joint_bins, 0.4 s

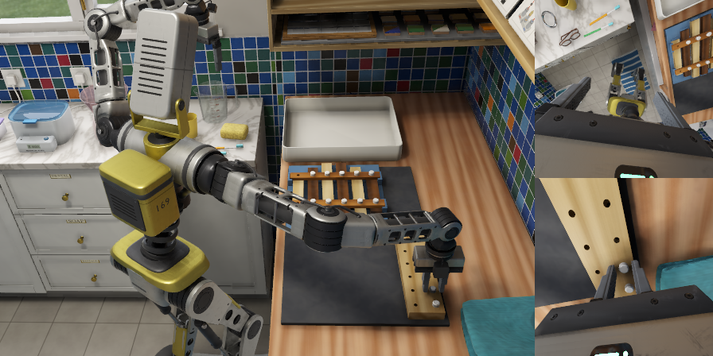R joints 60 101 -77 67 -78 77 -70, 239 -695 53, 0 0 -100, 57 -82 0, 28. L joints 156 26 -111 88 147 -105 58, 322 111 427, 0 0 -100, 0 -100 0, 110. Torso joints 404. Base. Camera -727 -1005 1132, 61 52 -60, 62 -78 -6

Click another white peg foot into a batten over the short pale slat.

128 128 128 127 128 127 129 0 128 128 128 128 128 128 128 255 128 128 128 128
